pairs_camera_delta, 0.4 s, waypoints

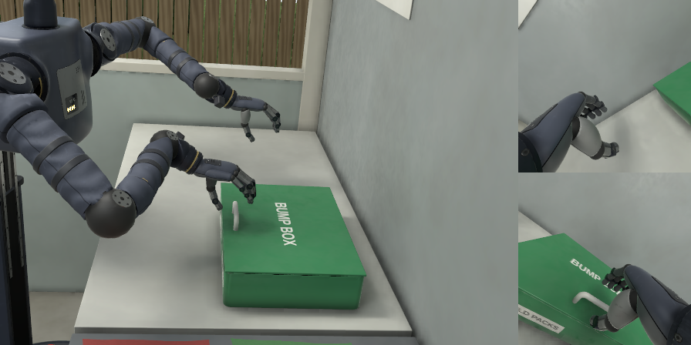R -61 68 1562, 30 86 40, 95 -31 -6, 63, tips 15 8 125, 21 85 125, 4 86 126, -13 86 122, -27 88 109. L 14 -118 1893, 34 84 43, -93 37 0, 62, tips 15 -8 125, 21 -85 125, 4 -85 126, -12 -86 122, -28 -88 110. Base. Camera 832, 8 -92 -39

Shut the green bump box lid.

R: position x=-14 y=-37 z=-45 rotation rx=-0.4 ry=+2.2 rz=+3.7 grip=-1 thumb thumb_x=+0 thumb_y=+0 thumb_z=+0 index index_x=+0 index_y=+0 index_z=+1 middle middle_x=+0 middle_y=+0 middle_z=+0 ring ring_x=+0 ring_y=+0 ring_z=+0 little little_x=+0 little_y=+0 little_z=+0 | L: position x=-17 y=-3 z=+17 rotation rx=-0.2 ry=-2.1 rz=+2.1 grip=-1 thumb thumb_x=+0 thumb_y=+0 thumb_z=+0 index index_x=+0 index_y=+0 index_z=+0 middle middle_x=+0 middle_y=+0 middle_z=+0 ring ring_x=+0 ring_y=+0 ring_z=+0 little little_x=+0 little_y=+0 little_z=+0 | base forward=+0 left=+0 turn_left=+0.0
